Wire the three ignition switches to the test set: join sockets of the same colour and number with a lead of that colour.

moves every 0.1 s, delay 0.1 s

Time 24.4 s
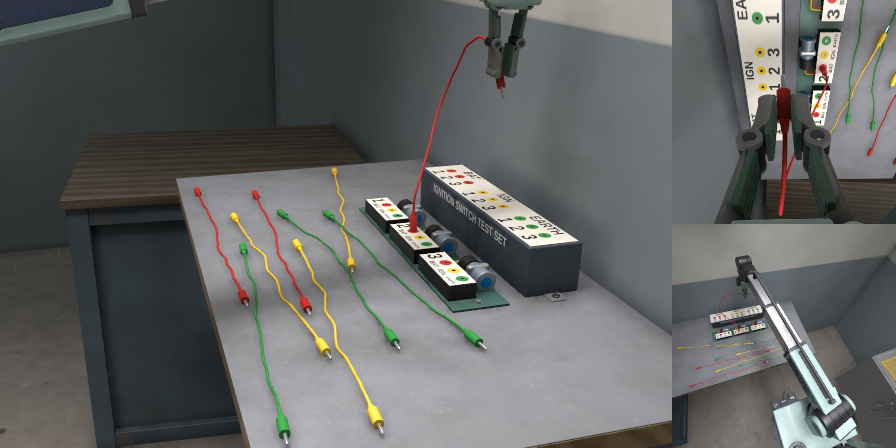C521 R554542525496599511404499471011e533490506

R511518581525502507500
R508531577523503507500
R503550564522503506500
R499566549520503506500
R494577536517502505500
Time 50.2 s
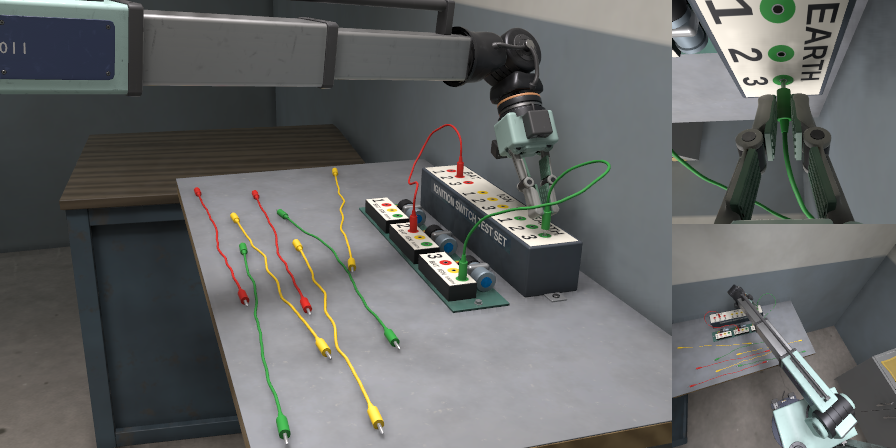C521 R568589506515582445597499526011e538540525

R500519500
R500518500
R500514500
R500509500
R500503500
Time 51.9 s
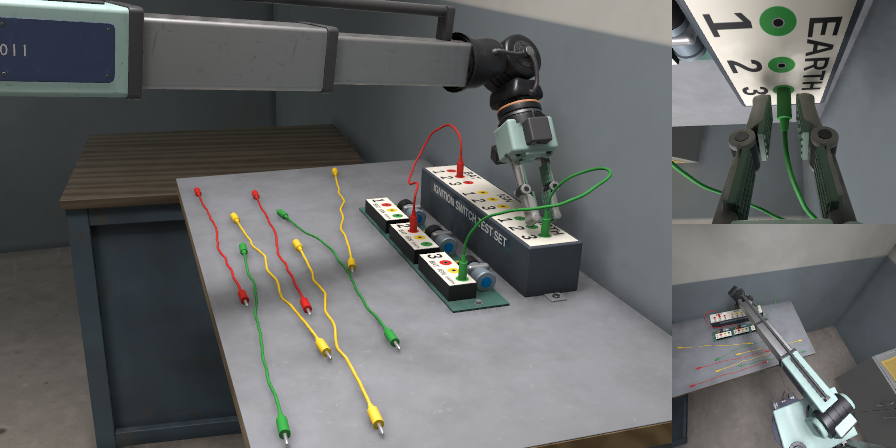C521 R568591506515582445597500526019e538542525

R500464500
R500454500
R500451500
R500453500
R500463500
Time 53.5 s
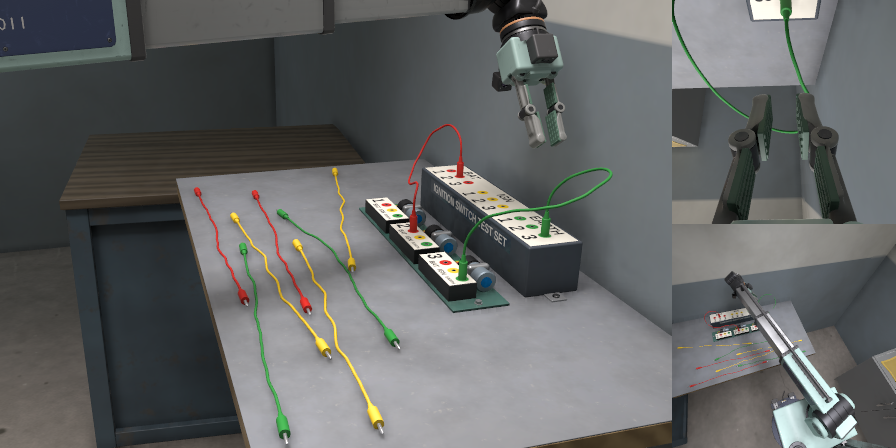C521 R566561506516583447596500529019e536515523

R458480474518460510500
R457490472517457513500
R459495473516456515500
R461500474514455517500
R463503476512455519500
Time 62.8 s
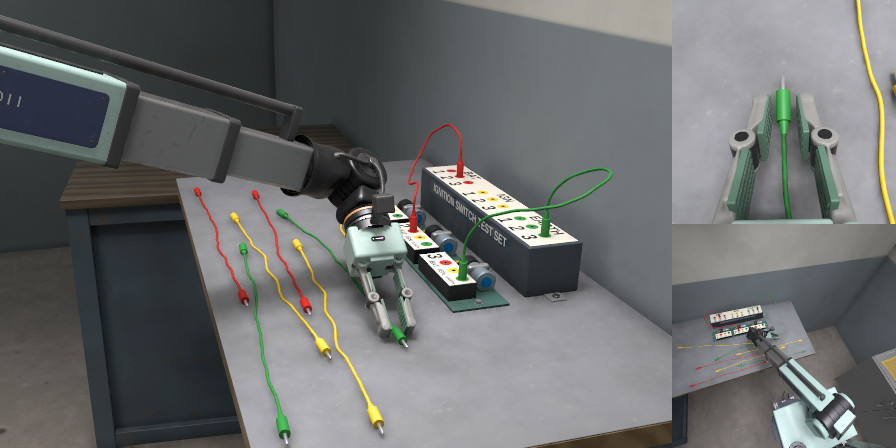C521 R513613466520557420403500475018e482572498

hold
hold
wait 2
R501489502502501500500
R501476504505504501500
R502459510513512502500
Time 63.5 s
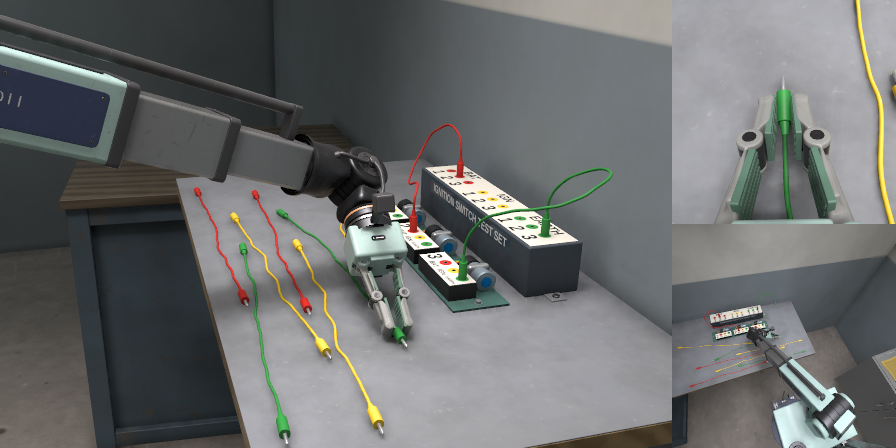C521 R514612466520558421403500476010e482571498

R503449517521521503500
R505445523527528502500
R505447527531531501500
R505453531533533498500
R505460535534534495500
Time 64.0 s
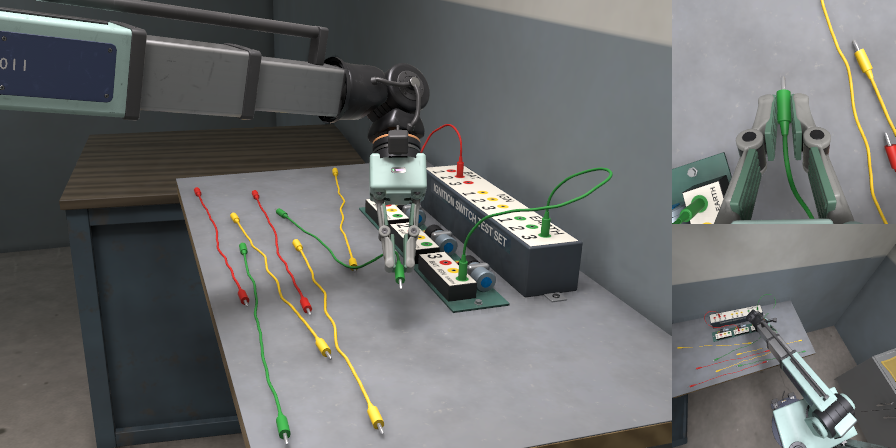C521 R515593474496580441400501507010e494546496

R505470540534535491500
R505478543533535488500
R504486545532535484500
R504491547531535482500
R503497549529535479500
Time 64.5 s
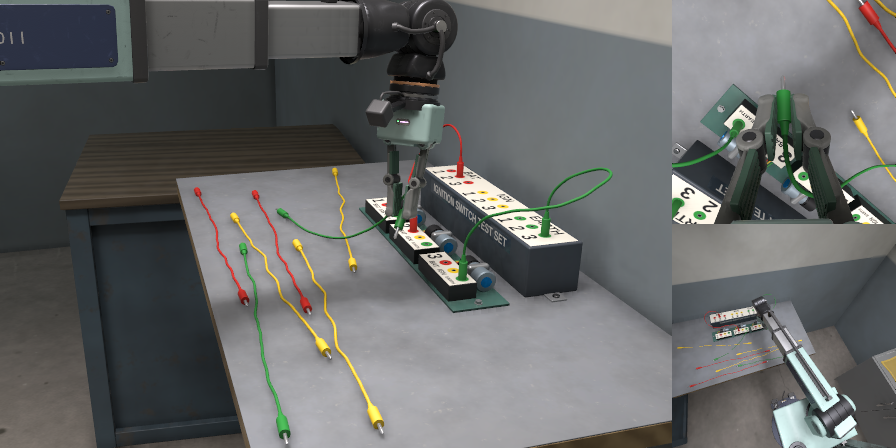C521 R517582490492599486415501553010e499526488

R503501550527535476500
R504505552524535473500
R506509554521535471500
R510516555518534471500
R514523553515531471500
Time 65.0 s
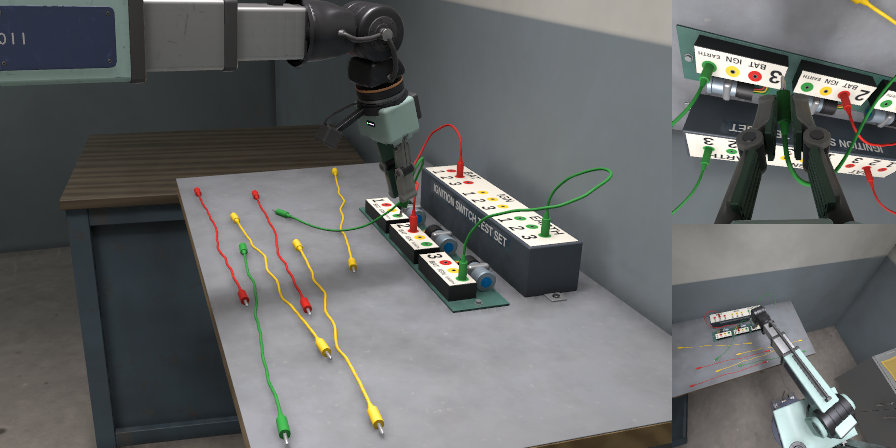C521 R519583510527595515450501587010e483526488

R519531541510523477500
R522537528506514484500
R520536515503507492500
R514530508
R507519503
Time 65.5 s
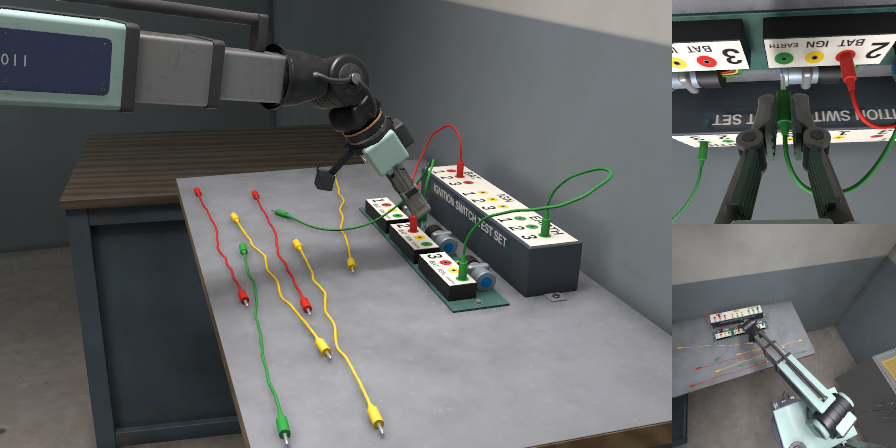C521 R526595523554583515474499597010e475542500

hold
hold
hold
hold
R500504500501500500500
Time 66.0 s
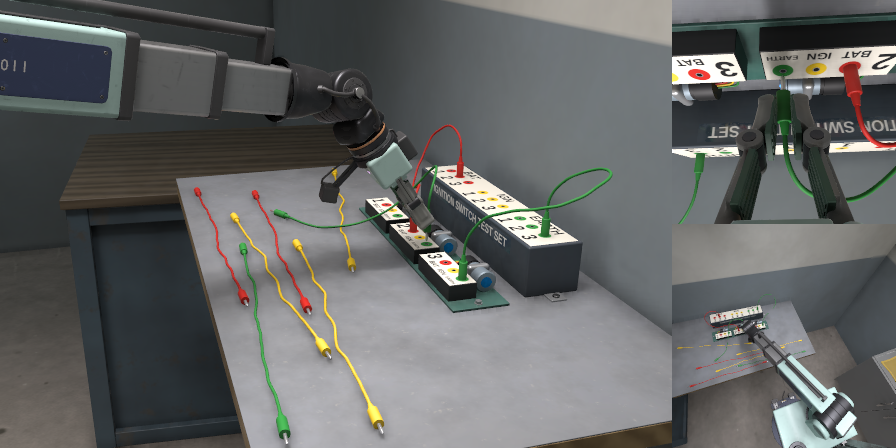C521 R527599524554583515475499597010e476547501

R501507500
R501509500
R501508500
R500506500
hold
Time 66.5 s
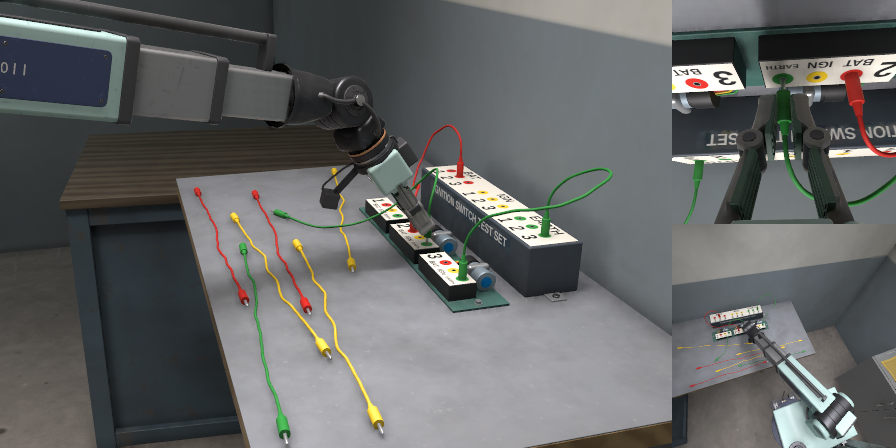C521 R527601524554583516475498597010e477549501

hold
hold
R500509500
R500515500
R500520500
R500519500
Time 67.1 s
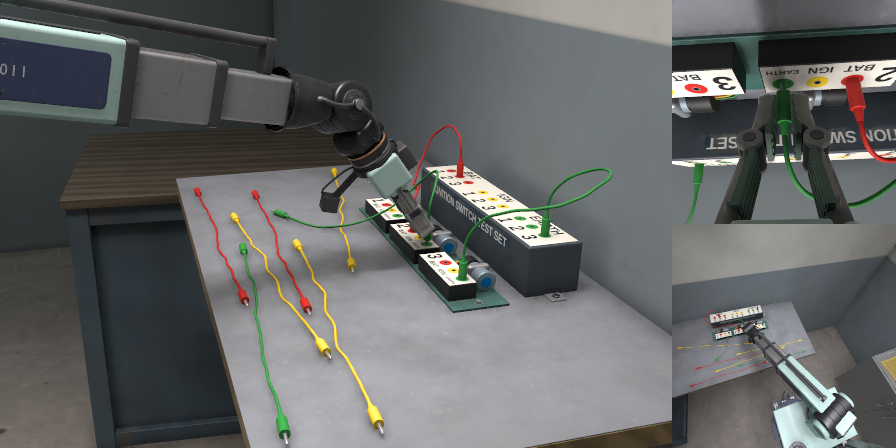C521 R527603524555582516475498597010e477550501

R500518500
R500514500
R501508500
R501502500
R501499500
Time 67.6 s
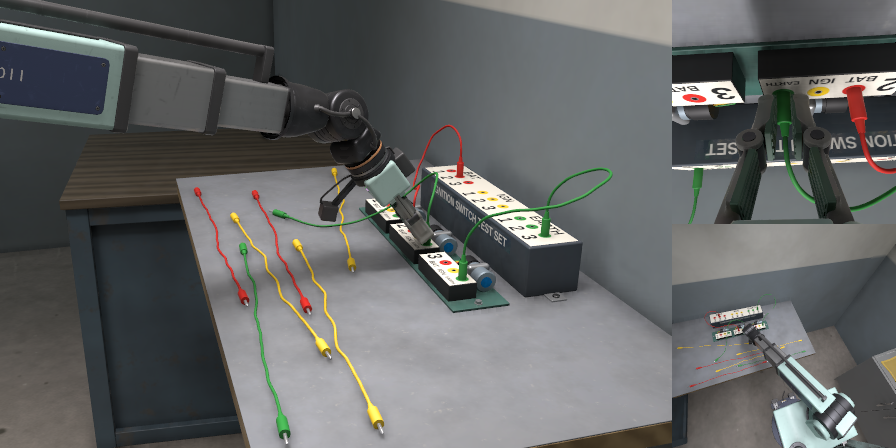C521 R527605524556581517474498597010e476553500

R501497500
hold
hold
hold
R500498500500500499510
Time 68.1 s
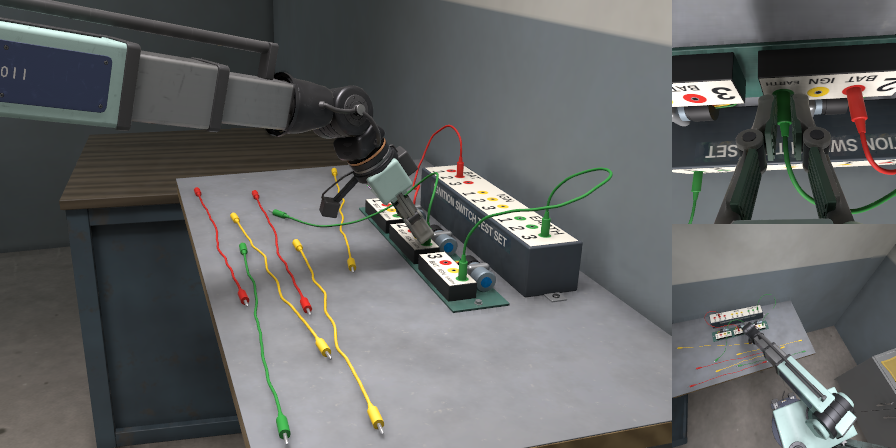C521 R527604524554583516475498597010e477551501

R500498500500500499508
hold
hold
R500501500
hold
hold
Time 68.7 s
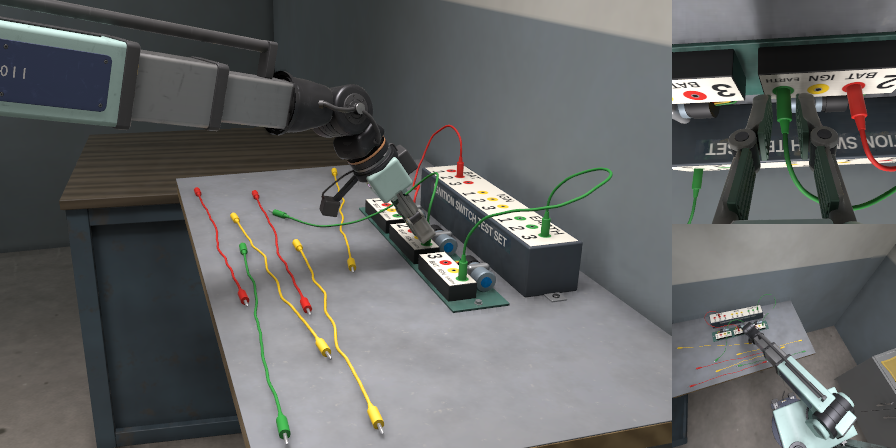C521 R527604524554582516475498597019e477551501

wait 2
R496489499
R491476498
R481458495499502503500
R472447494499505507500
R463443500497510515500
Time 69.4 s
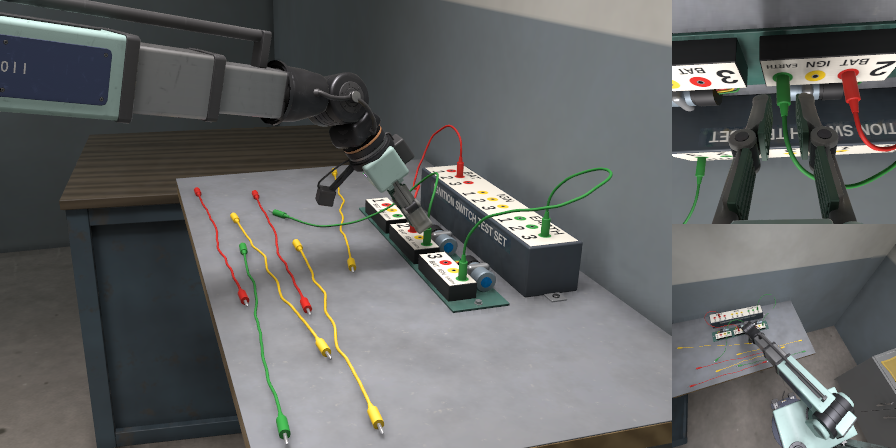C521 R525598523554583515475498597019e475546500

R457447509496515523500
R454459524496519530500
R455472536497522534500
R457485545499523537500
R460493549501524538500
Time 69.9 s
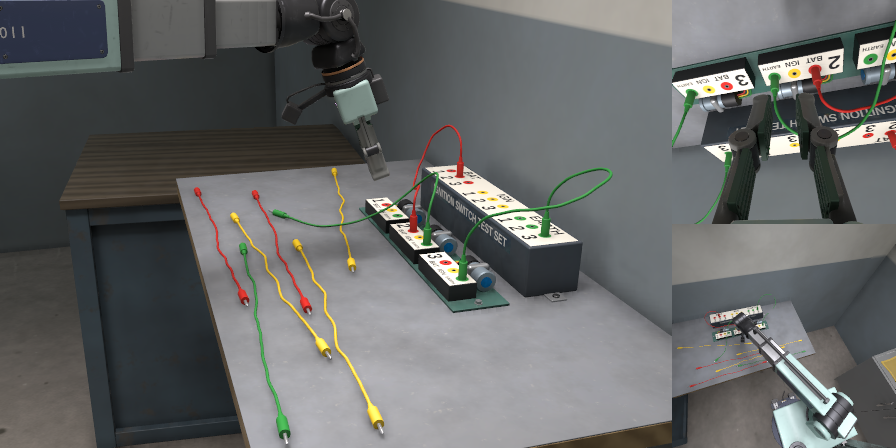C521 R509579528529596504495498600019e473524510

R462498551504524538500
R463501551506524538500
R464504551509524538500
R464507551512524538500
R465514550515524537500
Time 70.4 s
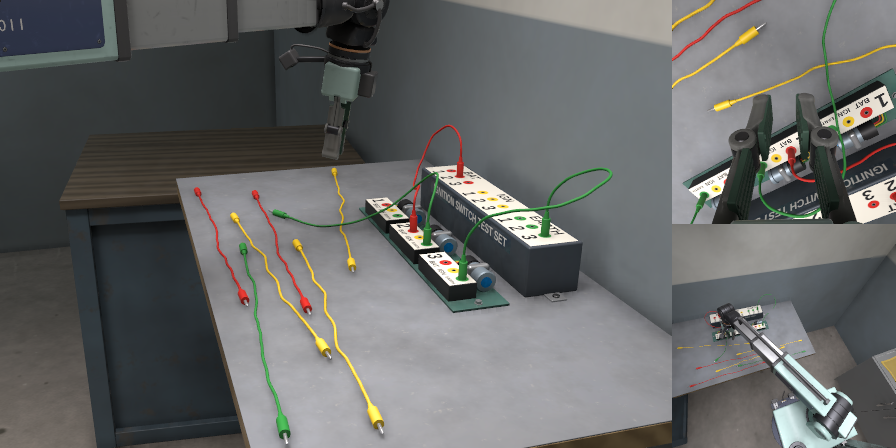C521 R493578547480598507529499596019e486522527

R466522547517524535500
R471537541518523532500
R477548532519521529500
R485554521517519524500
R492553511515515519500
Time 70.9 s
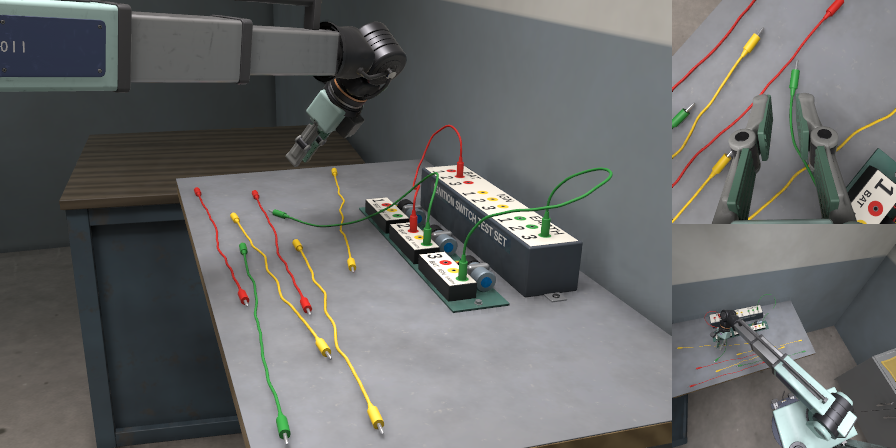C521 R480587565446575538557500582019e492542527

R497545504510511513500
R500534501
R500521500503503503500
hold
hold
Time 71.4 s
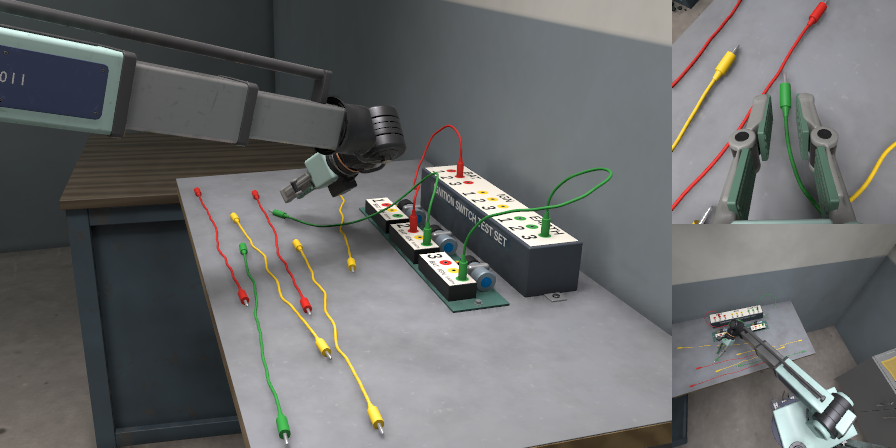C521 R478604567440558556568500573019e493564521

R500501500
hold
hold
R493509507
R487518512
R484525515
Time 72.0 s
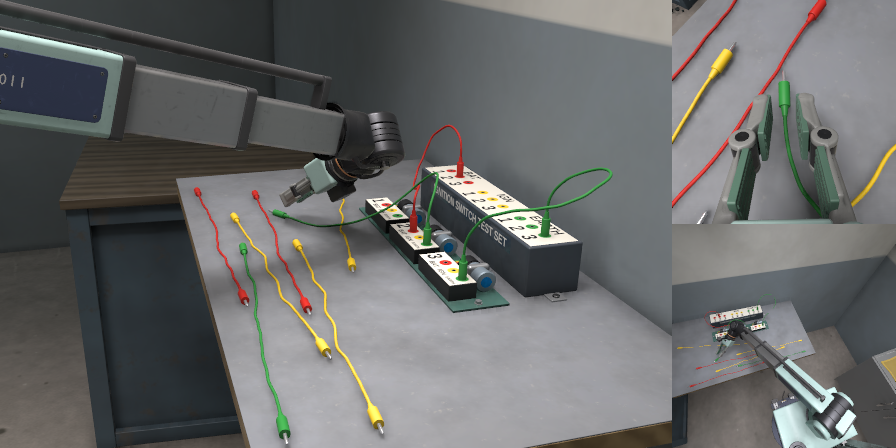C521 R477606568440557556569500573019e493566521

R487524513
R492517508
R496510504
hold
R500502500500500500482
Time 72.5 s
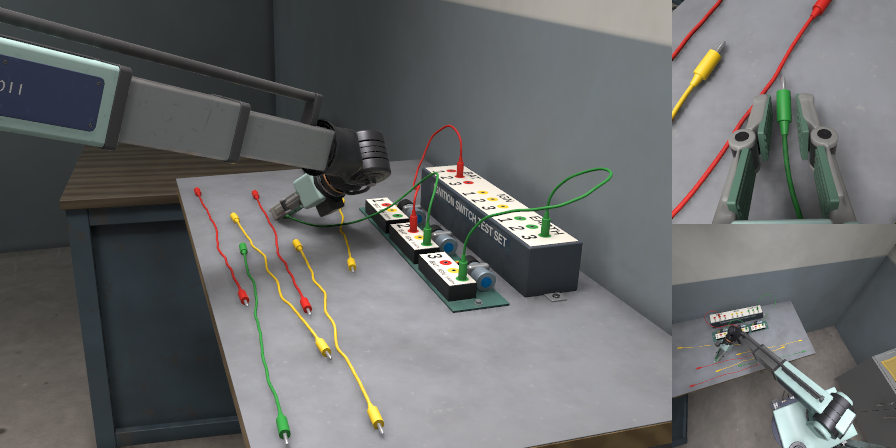C521 R473613572440557556569500573019e489573525

hold
hold
hold
hold
hold
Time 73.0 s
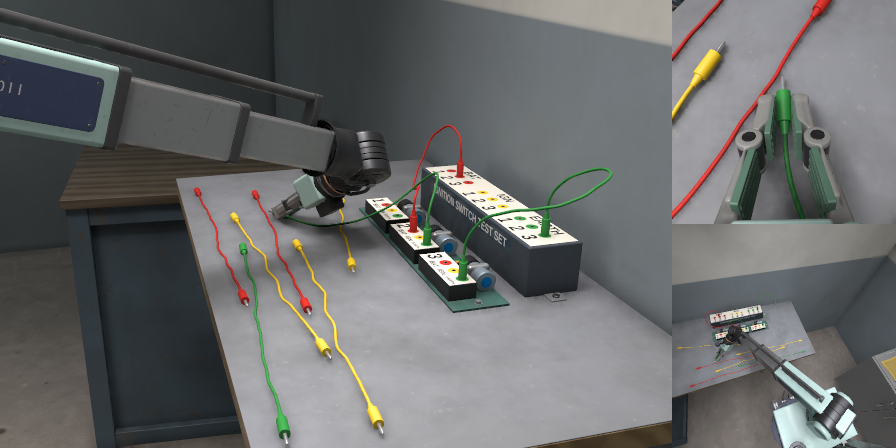C521 R473613572440557557569500573011e489573525

R501489500499500499500
R504475498498501498500
R512455495495503495500
R520440490492504492500
R528430487489506489500
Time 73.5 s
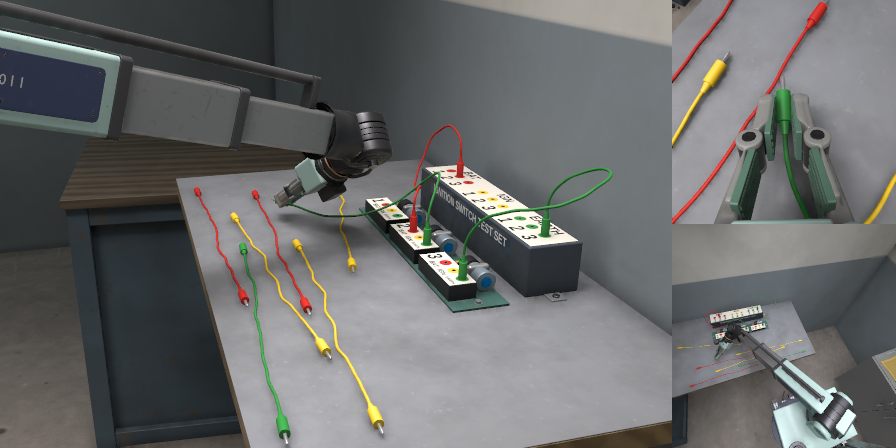C521 R475605571443560556570500572011e489566525

R533425485486507487500
R535424483484508486500
R537424483483509485500
R538426482482509484500
R541428481480509484500
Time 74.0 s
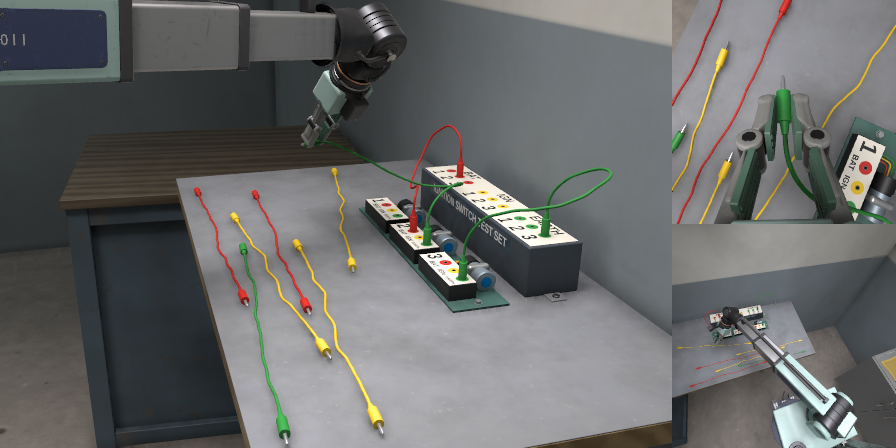C521 R489575565461580546577500564011e491532523

R546433480479510484500
R552440477478510484500
R558450474477510484500
R564460472476510485500
R569471470476510485500
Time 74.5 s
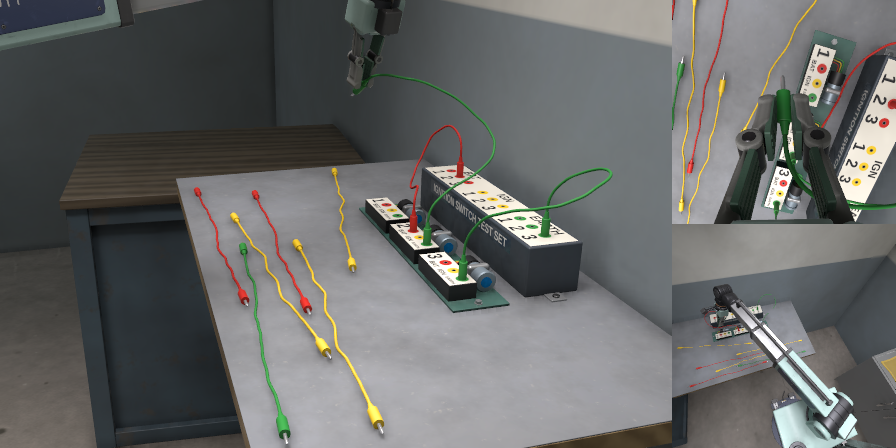C521 R508550556486596524585499553011e496501527

R573481468475510486500
R575489467475510487500
R576495467475510488500
R576501466475510488500
R575507465475509489500
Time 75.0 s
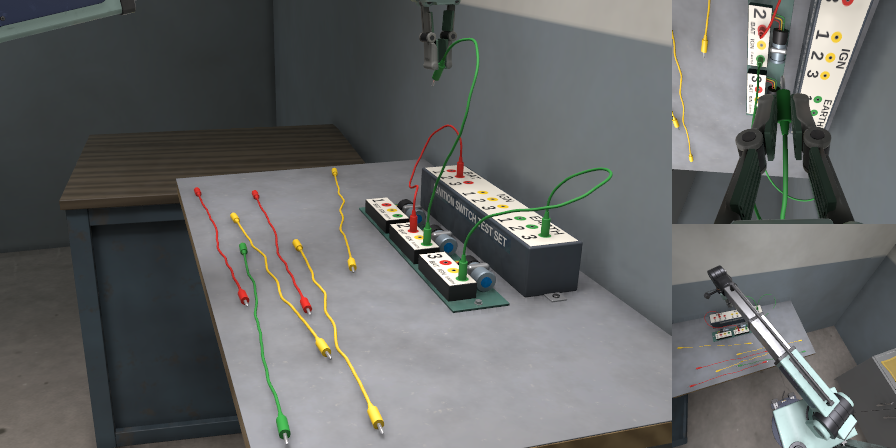C521 R537543544505599491591499541011e513491533

R571519464476509490500
R565533465477508491500
R549552468479507492500
R532568471480507494500
R516577473483505495500
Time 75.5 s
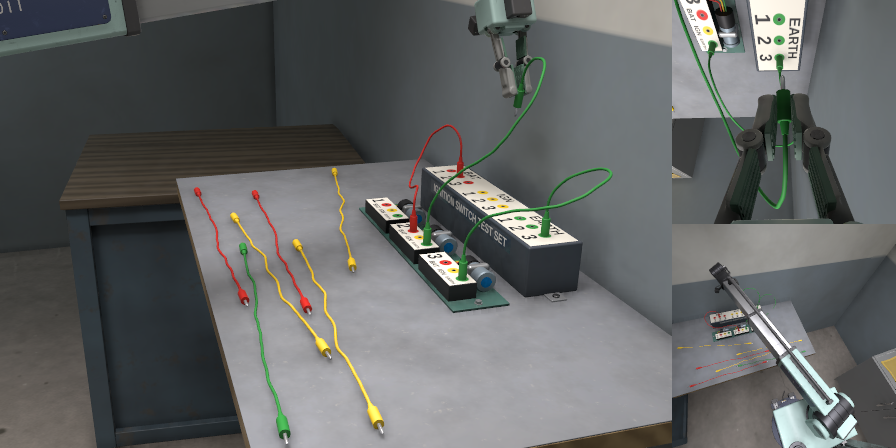C521 R563554530514590460595498530011e533501538

R507578472487504496500
R503568470
R501555468496501499500
R500540473
R500529481
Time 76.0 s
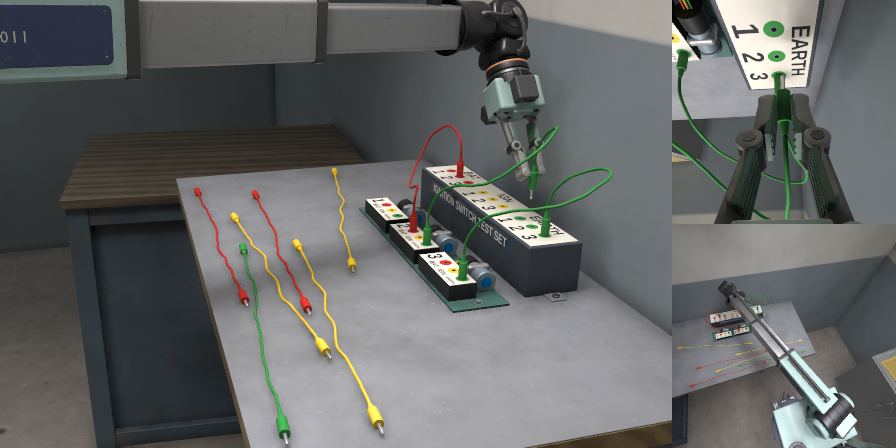C521 R566581518516583446597498526011e536531536

R500518490
hold
hold
hold
hold
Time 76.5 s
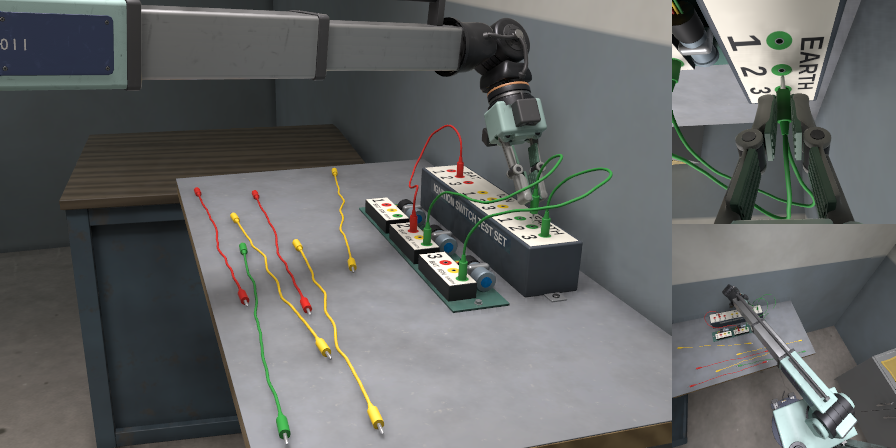C521 R566587515516583446597498526011e536537532

R500504500
R500507500
R500509500
R500508500
hold
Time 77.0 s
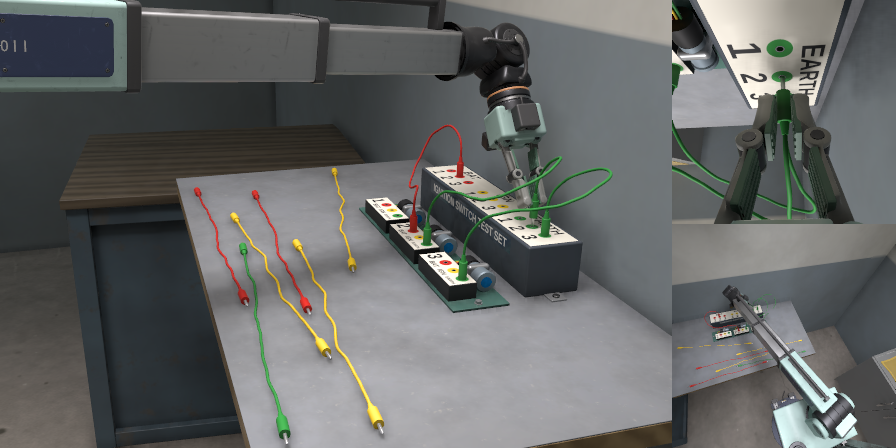C521 R566589515516583446597498526011e536539532

R500503500
hold
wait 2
R500508500
R500515500
R500519500
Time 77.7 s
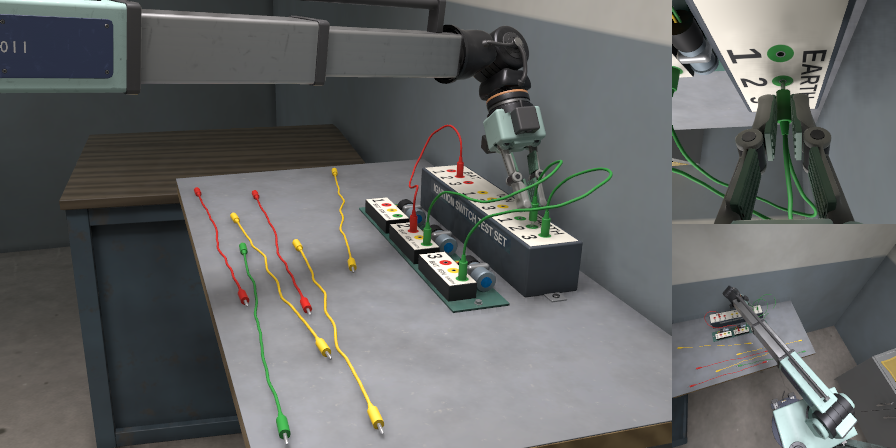C521 R566590514516583446597498526011e536540532

R500519500
R500517500
R500514500
R500508499
R500502499
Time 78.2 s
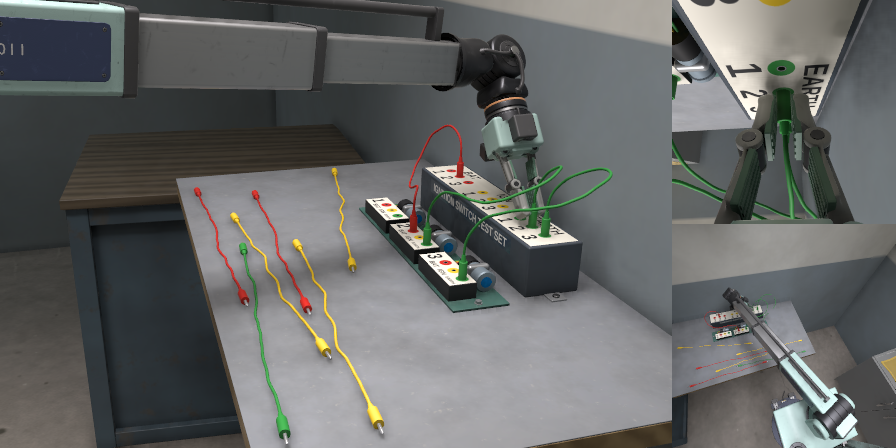C521 R566592515517582445597498526011e536543533

R500500499
R500498499
hold
hold
R500497500
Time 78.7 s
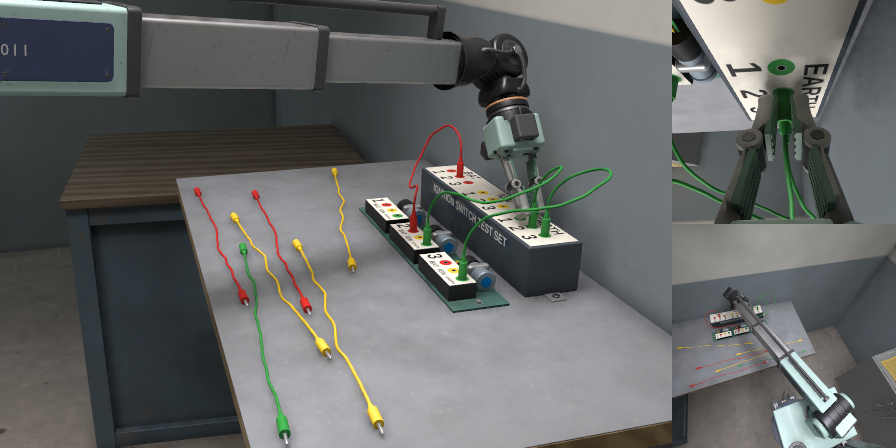C521 R566592515516583446597498526011e536542532

hold
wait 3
R500498500500500500510
R500499500500500500508
hold
R500499500
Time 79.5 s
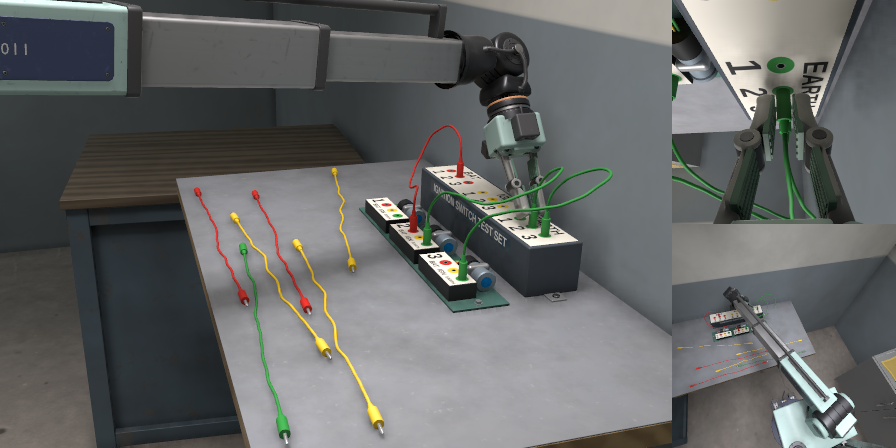C521 R566592514516583447597498526020e536542531

R500492500
R500479500
R500464500
R500453500
R499450500
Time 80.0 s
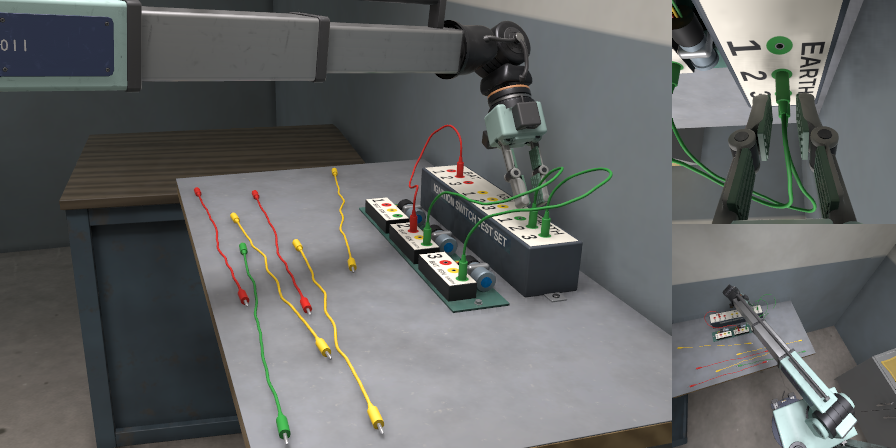C521 R566586514516583447597498526019e536537531

R499453500
R500463500
R500473500
R500484500
hold
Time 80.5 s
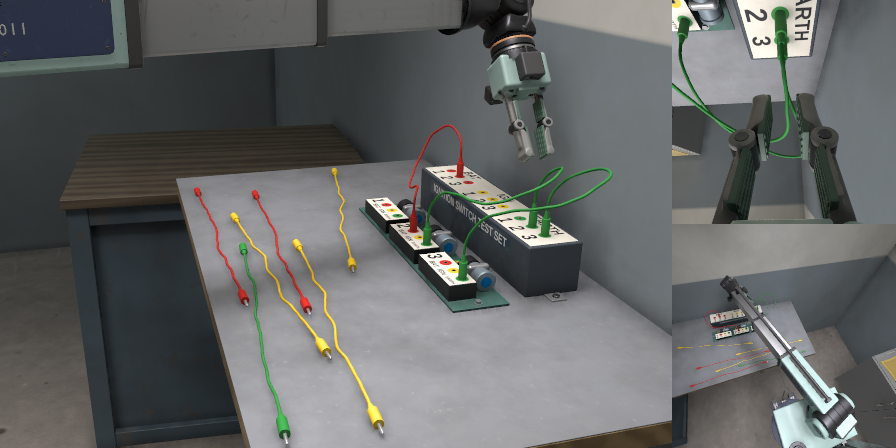C521 R566569514516583447597498526019e536522531

R500497500
hold
hold
hold
R498488499
R493476496501498500500
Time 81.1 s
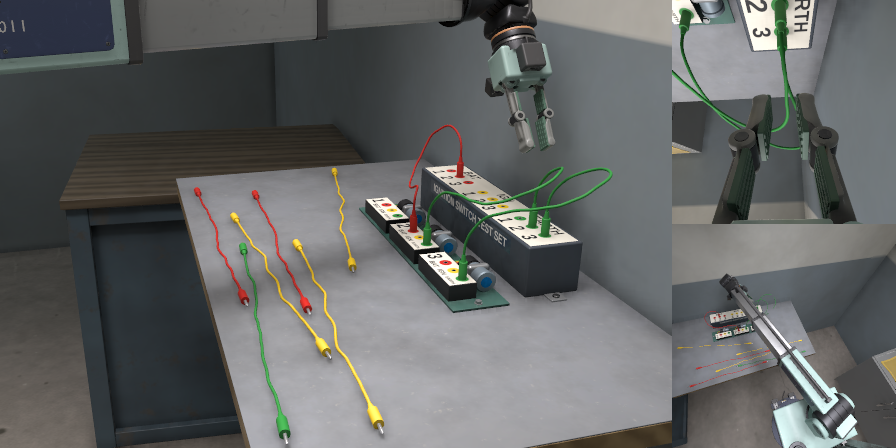C521 R566567514516583446597498526019e536520531

R482464486505490501500
R470461474509480503500
R459469462513471506500
R453480453515466509500
R452492450516462511500
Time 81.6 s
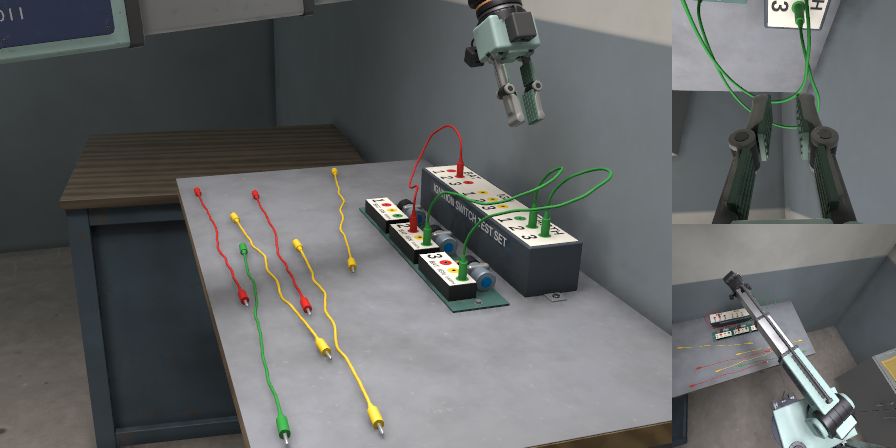C521 R558555508521587456591499542019e525507520

R453499450516461513500
R455503451514459515500
R457506453513459516500
R459509455511458518500
R461511456509458520500
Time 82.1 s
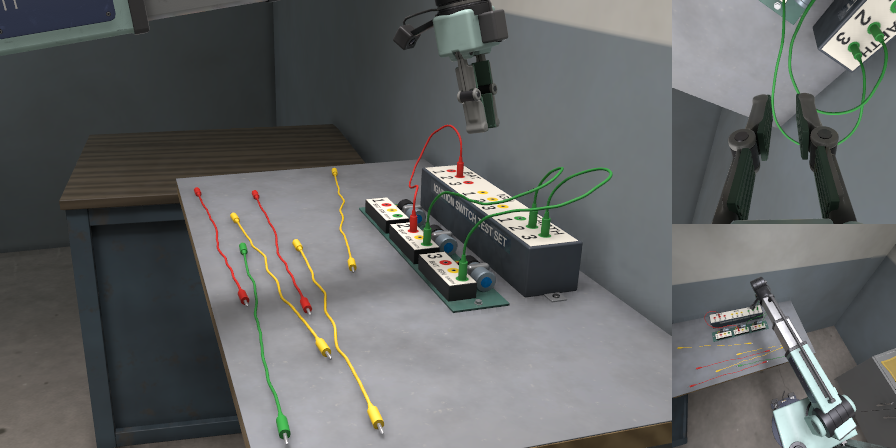C521 R540554488519597487557499582019e506502485

R462514458506457521500
R463516459504457521500
R464519461502457522500
R465521462499457522500
R466523463496457522500
